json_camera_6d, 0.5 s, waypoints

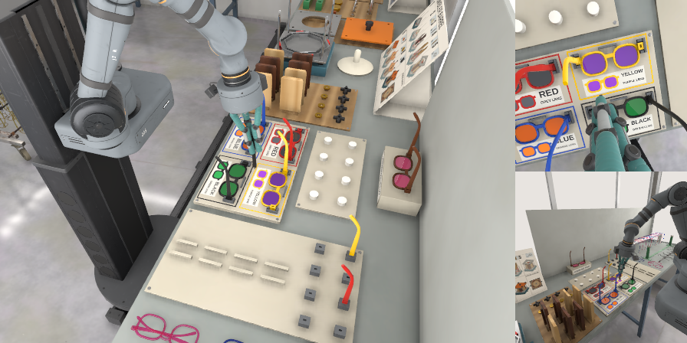R -7 -63 982, 19 73 65, 22 62 -76, 5. Camera 768, 0 -70 -72
{"arm": {"position": [-0.007, -0.063, 0.982], "rotation": [0.956, -0.289, 0.042, 0.219, 0.615, -0.757], "gripper": 0.005}}

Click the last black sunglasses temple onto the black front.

{"arm": {"position": [-0.031, -0.087, 1.010], "rotation": [0.957, -0.285, 0.043, 0.220, 0.624, -0.750], "gripper": 0.000}}
